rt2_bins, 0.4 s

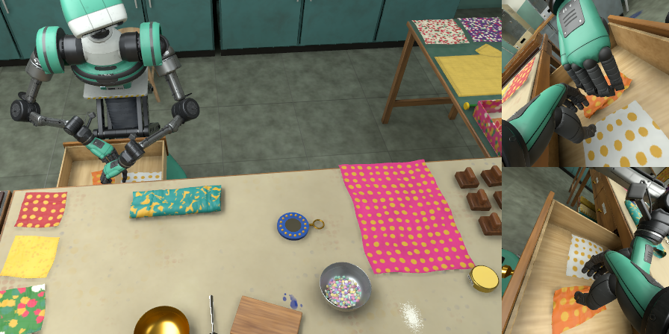R 375 -20 794, 0 -1 -100, 38 92 -1, 41, tips 15 19 124, 21 75 125, 4 75 125, -13 76 122, -27 77 109. L 470 15 777, -1 -2 -100, 1 100 -2, 40, tips 15 -19 124, 21 -74 125, 4 -75 125, -13 -75 121, -27 -77 110. Base. Camera 1759 421 2270, -66 8 -75, 10 99 1

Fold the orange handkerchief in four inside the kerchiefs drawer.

0 134 115 134 129 129 72 146 128 128 128 128 128 128 128 128 128 128 128 128 128 128 128 126 144 144 132 128 128 148 128 128 128 128 128 128 128 128 128 128 128 128 128 128 128 128 128 128
